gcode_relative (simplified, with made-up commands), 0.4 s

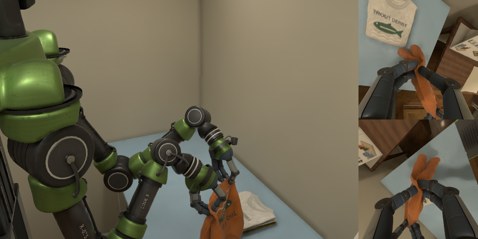R 464 -122 1084, 27 -1 -96, -84 49 -24, 2, tips 0 -9 141, 12 9 145, -12 11 145. L 581 -17 1084, 18 -21 -96, 26 -93 26, 0, tips 0 7 141, 12 -8 144, -12 -9 144. Base. Camera 132 -795 1693, 31 86 -39, 94 -35 -3

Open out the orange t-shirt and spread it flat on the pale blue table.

T1 G91 G1 X45.9 Y21.7 Z2.5 A-0.5 B-1.7 C2.8 S0.0
T2 G91 G1 X29.8 Y35.6 Z2.2 A-2.4 B-0.7 C5.6 S0.5
